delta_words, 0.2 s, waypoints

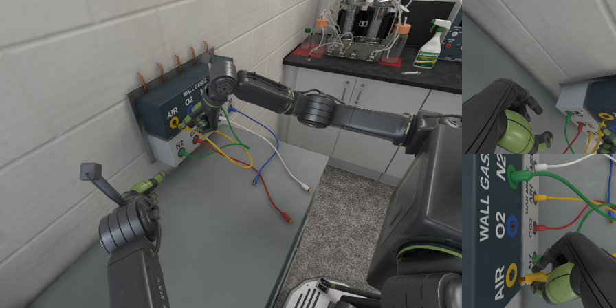R -154 413 605, -86 51 -5, 42 75 52, 1, tips 9 35 124, 17 58 127, 7 45 62, -10 43 56, -22 42 51. L -197 410 381, 29 26 92, 79 -60 -7, 17, tips 15 -24 124, 15 -69 125, 7 -43 74, -10 -40 66, -21 -39 59. Base. Camera 694, -3 66 75, 100 4 0

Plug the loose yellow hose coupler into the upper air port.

R right 4 away 6 cw 1 close 1t505518494i502482493m500500500r500500500l500500500 L right 2 away 8 cw 1t500500500i499500500m500500500r500500499l500500500 B500500505
